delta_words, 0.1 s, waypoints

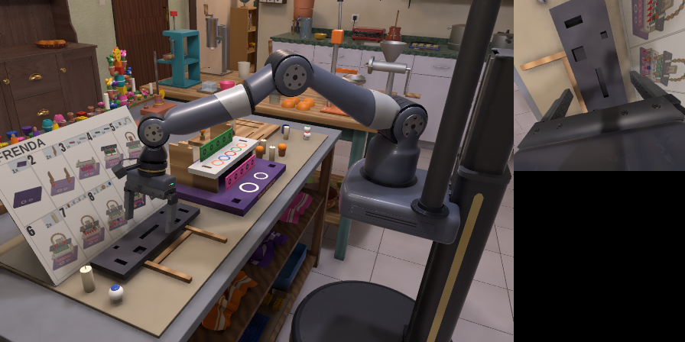R -241 524 781, -9 98 -19, -91 0 41, 109. Base. Camera 595, 2 44 90, 100 -4 0

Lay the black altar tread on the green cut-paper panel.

R down 2 tipaway 0 B500501500
